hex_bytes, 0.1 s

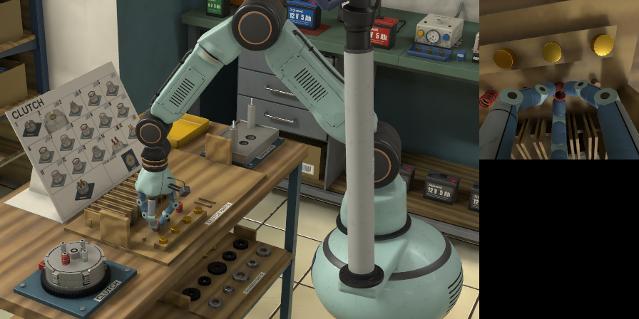R -171 1012 1636, 0 100 0, -92 0 -40, 12, tips 0 -14 146, 13 7 146, -12 7 146. Base. Camera 1049, 1 46 89, 100 -3 0

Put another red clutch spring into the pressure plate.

800800800800800800FFF800800800800800800800800800800800800
